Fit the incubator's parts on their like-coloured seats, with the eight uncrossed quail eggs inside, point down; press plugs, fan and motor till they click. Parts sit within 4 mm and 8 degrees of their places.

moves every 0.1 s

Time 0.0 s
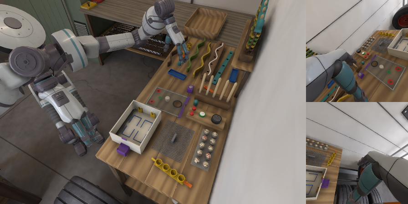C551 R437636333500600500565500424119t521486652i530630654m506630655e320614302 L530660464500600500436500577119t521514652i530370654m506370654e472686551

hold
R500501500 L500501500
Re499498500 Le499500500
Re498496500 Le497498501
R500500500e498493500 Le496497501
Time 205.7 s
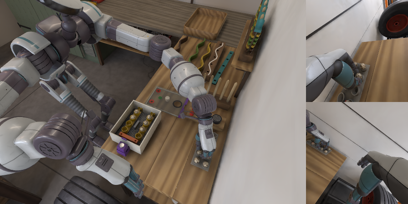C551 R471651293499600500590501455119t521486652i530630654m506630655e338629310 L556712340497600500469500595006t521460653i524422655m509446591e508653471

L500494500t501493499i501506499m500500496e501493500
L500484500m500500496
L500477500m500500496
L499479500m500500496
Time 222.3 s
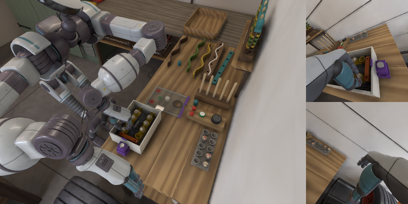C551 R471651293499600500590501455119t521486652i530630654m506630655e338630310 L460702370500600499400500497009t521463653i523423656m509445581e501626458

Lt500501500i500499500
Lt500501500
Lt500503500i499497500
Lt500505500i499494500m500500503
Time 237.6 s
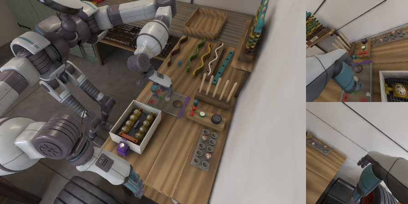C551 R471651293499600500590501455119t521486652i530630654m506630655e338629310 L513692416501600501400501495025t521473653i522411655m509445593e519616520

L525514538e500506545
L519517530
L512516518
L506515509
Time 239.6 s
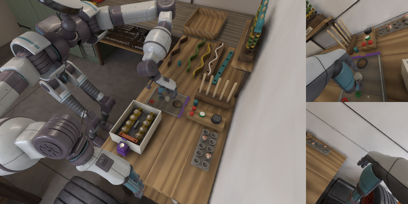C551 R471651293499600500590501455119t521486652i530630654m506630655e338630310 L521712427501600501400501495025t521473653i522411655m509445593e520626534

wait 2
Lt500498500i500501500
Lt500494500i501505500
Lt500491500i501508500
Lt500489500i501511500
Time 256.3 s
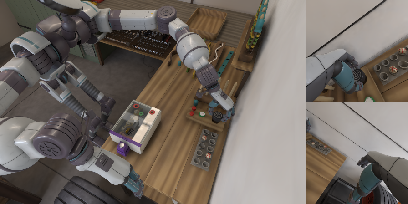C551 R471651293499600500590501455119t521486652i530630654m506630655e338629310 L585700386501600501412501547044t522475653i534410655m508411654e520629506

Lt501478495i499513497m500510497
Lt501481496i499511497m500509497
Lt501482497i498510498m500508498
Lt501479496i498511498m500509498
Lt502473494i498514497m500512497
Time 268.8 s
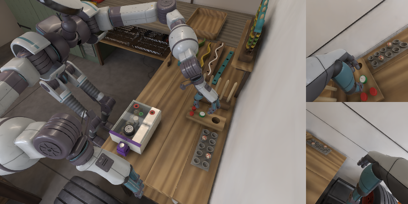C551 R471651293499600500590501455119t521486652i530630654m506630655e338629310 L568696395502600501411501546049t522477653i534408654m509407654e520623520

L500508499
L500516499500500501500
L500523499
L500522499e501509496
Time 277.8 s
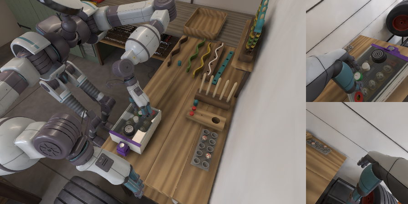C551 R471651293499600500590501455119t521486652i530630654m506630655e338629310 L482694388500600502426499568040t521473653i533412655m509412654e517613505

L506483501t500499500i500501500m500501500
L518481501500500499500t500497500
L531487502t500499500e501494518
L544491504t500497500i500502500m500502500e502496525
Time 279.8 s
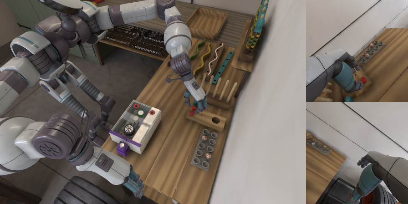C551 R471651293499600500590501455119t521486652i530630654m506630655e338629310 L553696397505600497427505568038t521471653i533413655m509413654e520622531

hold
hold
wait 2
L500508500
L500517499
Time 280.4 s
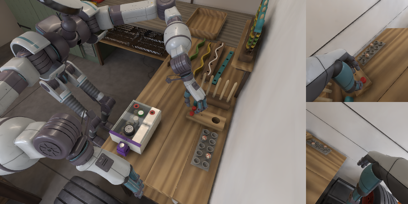C551 R471651293499600500590501455119t521486652i530630654m506630655e338629310 L553697397505600497427505568038t521471653i533413655m509413654e520623531

L500524499
L500523500
L500519501e501508498
L500513500e500502499
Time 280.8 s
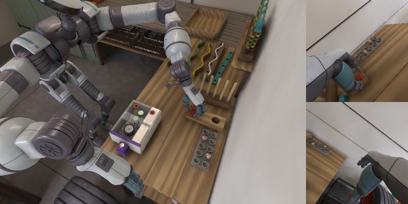C551 R472651293499600500590501455119t521486652i530630654m506630655e338629310 L553706397505600498427505568038t521471653i533413655m509413654e521628530

Le500500499
L500501500
hold
L501499500t500499500i500501500m500502500
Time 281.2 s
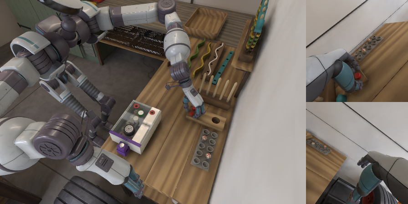C551 R471651293499600500590501455119t521486652i530630654m506630655e338629310 L553708397505600497427505568038t521471653i533413655m509413654e521628529

Lt500496500i500505500m500505500
hold
Lt500496500i500505500m500505500
Lt500497500i500505500m500505500
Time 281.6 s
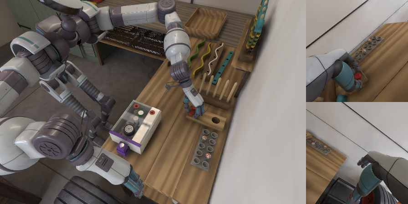C551 R471651293499600500590501455119t521486652i530630654m506630655e338629310 L553708397505600497427505568029t522467653i533418655m509418654e521628529

Lt500497500i500505500m500505500
Lt500497500i500505500m500505500
Lt500496500i500505500m500505500
Lt500496500i500505500m500505500
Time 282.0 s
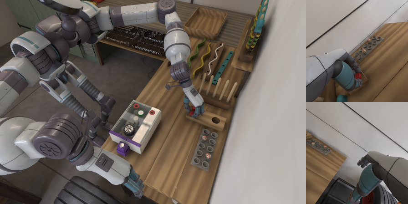C551 R471651293499600500590501455119t521486652i530630654m506630655e338629310 L553708397505600497427505568020t522464653i533424655m509424654e521628529

Lt500496500i500505500m500505500
Lt499500500i500501500m500501500
Lt500494498i499503498m500503498
Lt501487496i499506497m499505497
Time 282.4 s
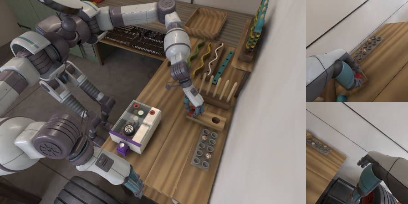C551 R471651293499600500590501455119t521486652i530630654m506630655e338629310 L553708397505600497427505568016t521463653i534426655m509426655e521628529

Lt502483495i499508497m499507496
L500498500
L500491500t502484496m500507498
L500484500i498508498
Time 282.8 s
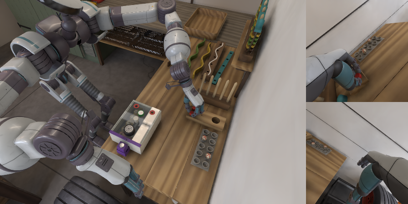C551 R471651293499600500590501455119t521486652i530630654m506630655e338629310 L553707397505600497427505568013t522460652i534426654m509427654e520627530

L500483500
L499486499i498509497m500507496
L499491499
L500495500
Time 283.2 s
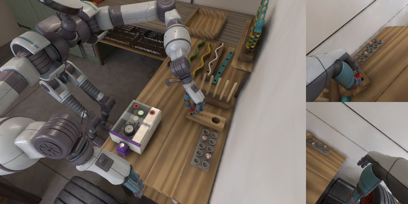C551 R471651293499600500590501455119t521486652i530630654m506630655e338629310 L553701397505600497427505568013t522460653i534426654m509427654e520625530

hold
hold
hold
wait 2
L490496499
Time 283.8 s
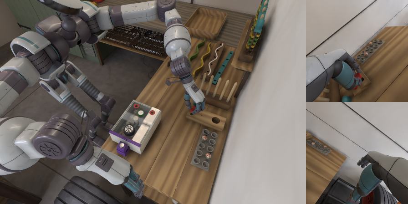C551 R471651293499600500590501455119t521486652i530630654m506630655e338629310 L553700397505600497427505568013t522460653i534426654m509427654e520625530

L478492498e499491501
L464487496
L456484495
L450482494e498486493
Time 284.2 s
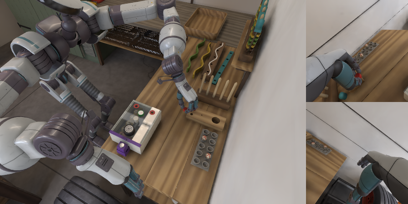C551 R471651293499600500590501455119t521486652i530630654m506630655e338629310 L540696396505600497427506568013t522460653i534426654m509427654e520622530

Re500500500 L449481494
L449481494
L450479493
L449485494
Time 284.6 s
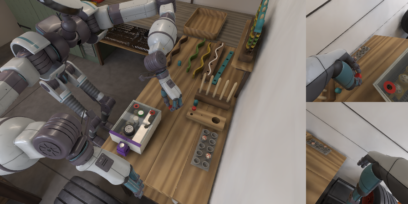C551 R471651293499600500590501455119t521486652i530630654m506630655e338629310 L522689394505600497427506568013t522460653i534426654m509427654e519615526

L450486493
L454493494e497488479
L460500494501499500500e498492478
L474506497e499499483
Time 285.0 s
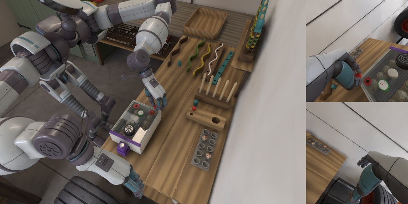C551 R471651293499600500590501455119t521486652i530630654m506630655e338629310 L500685391505600497426506567013t522460653i534426654m509427654e518611519

L486509498e501505491
L496509500e501504497
L499506500
L500503500m499506498
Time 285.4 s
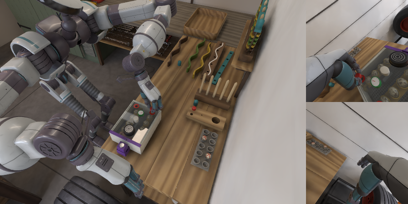C551 R472651293499600500590501455119t521486652i530630654m506630655e338629310 L497688391505600498426505567013t522460653i534426654m509427654e518613516

hold
hold
hold
hold
L500503499
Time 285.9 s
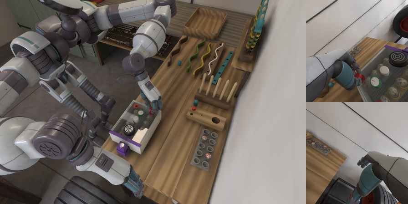C551 R471651293499600500590501455119t521486652i530630654m506630655e338629310 L497688391505600498426505567013t522460653i534426654m509427654e518613516

L500507498
L500509499
L500508500
L500505500
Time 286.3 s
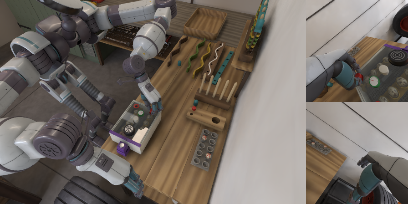C551 R471651293499600500590501455119t521486652i530630654m506630655e338629310 L497691390505600498426505567013t522460653i534426654m509427654e519615515

L500503500
L500502500
hold
hold
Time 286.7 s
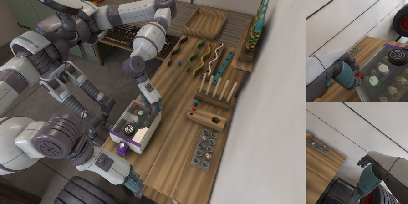C551 R471651293499600500590501455119t521486652i530630654m506630655e338629310 L497692390505600498426505567013t521460653i534426654m509427654e519615515

hold
hold
L500505500t503474490i498514495m500511495
L500509500t505463484i497519492m499517492
L500512500t505462483i496520492e501504499
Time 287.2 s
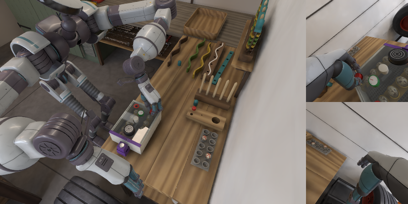C551 R471651293499600500590501455119t521486652i530630654m506630655e338629310 L497692390505600497426506567012t521459652i535427654m509427654e519616515

L500514500i495521492m498519492
L500516499
L501518500i496520492m499519491
L501516500
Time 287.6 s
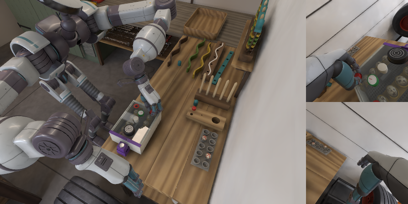C551 R471651293499600500590500455119t521486652i530630654m506630655e338629310 L496694390506600497426506567011t521458652i533426655m507427654e519617515

hold
hold
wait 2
L501511500
L501505500
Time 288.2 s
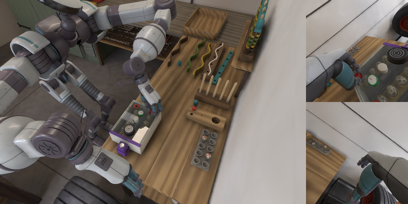C551 R471651293499600500590500455119t521486652i530630654m506630655e338629310 L496694390505600497426506567011t521458652i533426655m506428654e519617515

L501501500
L501498500500500500500
L501497500
L500496500e499495500
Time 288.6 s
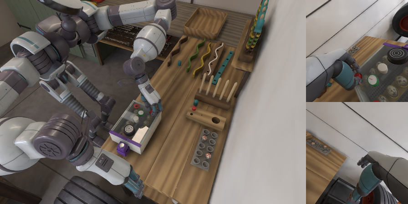C551 R471651293499600500590501455119t521486652i530630654m506630655e338629310 L497693390505600497426505567011t521458652i533426655m506428654e519617515

Le499494500
L500498500
hold
hold
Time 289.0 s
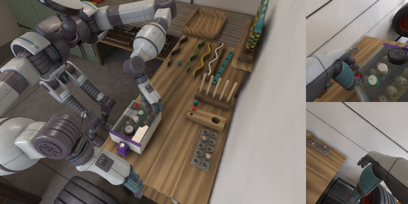C551 R471651293499600500590501455119t521486652i530630654m506630655e338629310 L497692390505600497426505567011t521458652i533426655m506428654e519615515

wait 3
L500501500
L500503500t504472489i498516494m501514493
Lt501490497i499505498m501505498
Lt500501500i500499500m499500500
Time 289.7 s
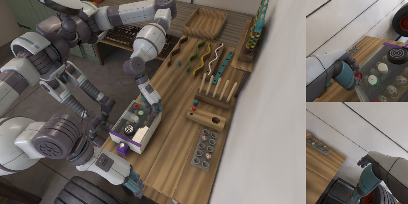C551 R471651293499600500590501455119t521486652i530630654m506630655e338629310 L497693390505600497426505567012t521459652i533426655m507427654e519616515

Lm499500500
Li500499500m499499500
Lt500500499
Lt500502500i499497500m500497500
Lt500506500i499493500m501492500
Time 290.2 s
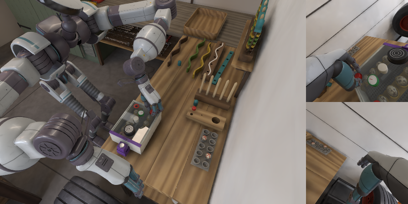C551 R471651293499600500590501455119t521486652i530630654m506630655e338629310 L497693390505600497426505567017t521462652i533423655m506425655e519616515

Lt500507501i500492500m502491500
Lt500504501i501495500m502494500
Li501499500m502498500
hold
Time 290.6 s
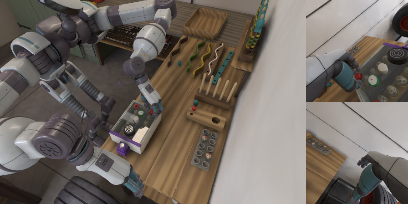C551 R471651293499600500590501455119t521486652i530630654m506630655e338629310 L497693390505600497426505567030t521467653i533417655m509417655e519616515

hold
Lt501499500
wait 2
L502492501
L505484503t500502500i500499500m500499500
L515483507t500505500i500496500m500496500
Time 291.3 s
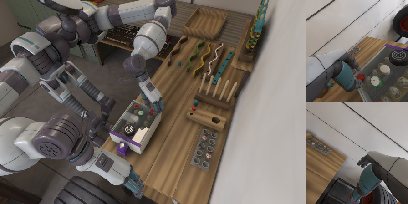C551 R471651293499600500590501455119t521486652i530630654m506630655e338629310 L498689391505600498426505567030t521467653i533417655m509417655e519614516

L526488512e500494525
L539494516e500499530
L547497518e500503533
L551503517e500507530
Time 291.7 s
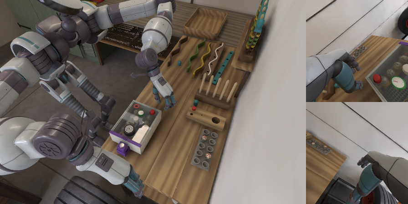C551 R471651293499600500590501455119t521486652i530630654m506630655e338629310 L512687396505600498426505567038t521471653i533413655m509413655e519614527

L552505514500501500500e500508527
L552509512e500509521
L552511510e500509515
L552513510e501511512
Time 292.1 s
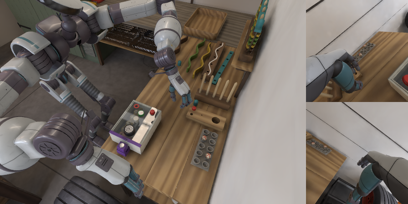C551 R471651293499600500590501455119t521486652i530630654m506630655e338629310 L536691402504600498427505568038t521471653i533413655m509413655e519617536

Re500500500 L550513509e501513509
L546511508e501510506
L538514508e500510505
L529505504e500503502
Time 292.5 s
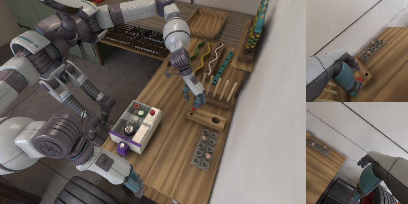C551 R472651293499600500590500455119t521486652i530630654m506630654e338628310 L554695405505600498427505568038t521471653i533413655m509413655e519621538

L517508504
L509502501
L505501501
hold
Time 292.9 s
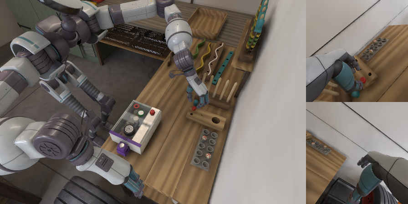C551 R471651293499600500590501455119t521486652i530630654m506630654e338629310 L558696406505600498427505568038t521471653i533413655m509413655e519622539

hold
hold
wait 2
L500508500
L500517500
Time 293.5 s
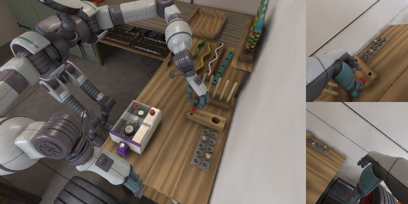C551 R471651293499600500590501455119t521486652i530630654m506630654e338629310 L558698406505600498427505568038t521471653i533413655m509413655e519623539

L500523500
L500522499e501508499
L500519500
L500512500
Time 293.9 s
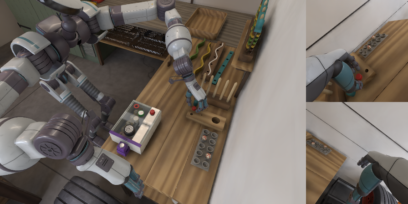C551 R472651293499600500590501455119t521486652i530630654m506630654e338629310 L558706406505600498427505568038t521471653i533413655m509413655e520627538

L500506500
hold
hold
Lt500497500i500503500m500502500
Lt500494500i500506500m500505500
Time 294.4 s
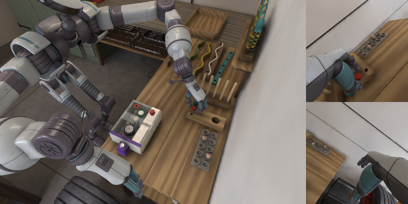C551 R471651293499600500590501455119t521486652i530630654m506630654e338629310 L558708406505600498427505568036t521470653i533415655m509414655e520628537

Lt500494500i500506500m500505500
Lt500495500i500506500m500505500
Lt500496500i500506500m500505500
Lt500496500i500506500m500505500
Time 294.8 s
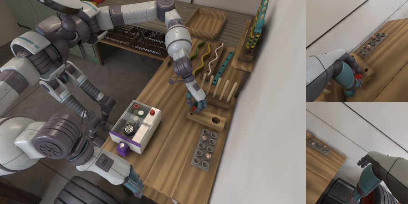C551 R471651293499600500590501455119t521486652i530630654m506630654e338629310 L558708406505600498427505568022t522464653i534422655m509421655e520628537

Lt500496500i500506500m500505500
Lt500496500i500506500m500505500
Lt500501500i500502500m500505500
Lt500499500i500503499m500502500
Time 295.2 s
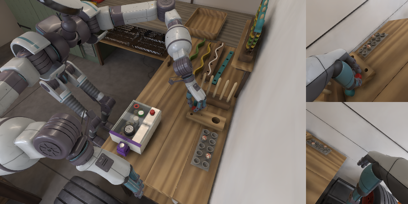C551 R471651293499600500590501455119t521486652i530630654m506630654e338629310 L558707406505600498427505568017t521463654i534426656m509426655e520628537

Lt501492498i499505498m500502498
Lt501485496i499508497m500504497
L500499500
L500492500m500505498
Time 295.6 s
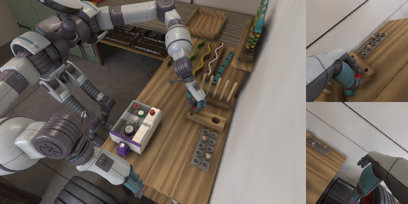C551 R471651293499600500590501455119t521486652i530630654m506630654e338629310 L558707406505600498427505568014t521461653i534428655m509426654e520628537

L500484500
L499482500t502487497
L500486500
L500491500
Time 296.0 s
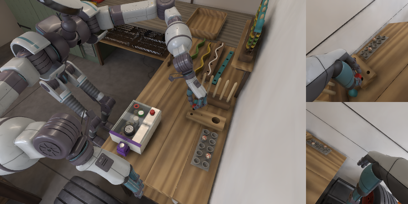C551 R471651293499600500590501455119t521486652i530630654m506630654e338629310 L558701406505600498427505568014t521461653i534428655m509426654e520626538

L501495500
L500498500
hold
hold
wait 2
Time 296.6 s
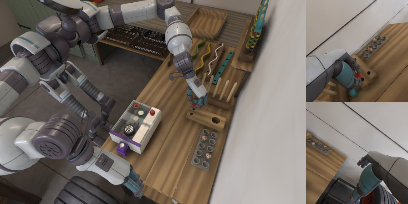C551 R471651293499600500590501455119t521486652i530630654m506630654e338629310 L558700406505600498427505568014t521461653i534428655m509426654e519625538

L489498500t503487496m499505498e499494503
L476495501e499492503
L461490500e499493505
L452487500e498491505
